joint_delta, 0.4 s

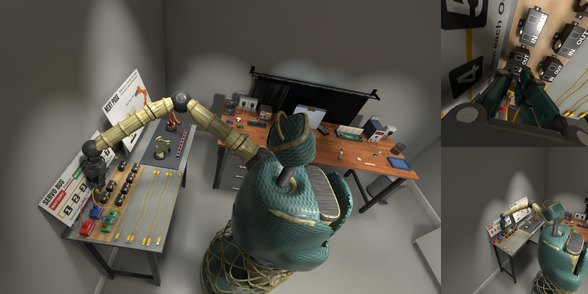R joints 115 26 47 77 -46 -60 -56, 902 -138 115, 0 24 -97, -100 8 2, 13. Torso joints 663. Base. Camera 402 508 1140, -10 -71 -70, -99 0 15

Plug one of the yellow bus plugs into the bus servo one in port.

R480501498495500524488487 B500500500
